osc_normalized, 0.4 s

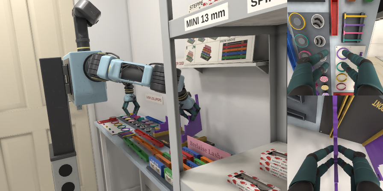R 528 -175 157, 52 20 -83, -37 93 -1, 2, tips 19 -8 131, 19 10 131, -19 10 131, -19 -8 130. L 369 296 123, 0 -1 -100, -100 1 0, 32, tips 19 24 131, 19 -24 131, -19 -24 131, -19 24 131. Base. Camera -145 -1118 451, 39 91 -14, 91 -41 -9

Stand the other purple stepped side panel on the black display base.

[-0.005, 0.026, -0.005, 0.015, -0.014, -0.407, 1.00, 0.000, 0.000, 0.000, 0.000, 0.000, 0.000, 0.000, 0.000, 0.000, 0.000, 0.000, 0.000, 0.000, 0.000, 0.000, 0.000, 0.000, 0.000, 0.43, 0.000, 0.000, 0.000, 0.000, 0.000, 0.000, 0.000, 0.000, 0.000, 0.000, 0.000, 0.000, 0.000, 0.000, 0.000]
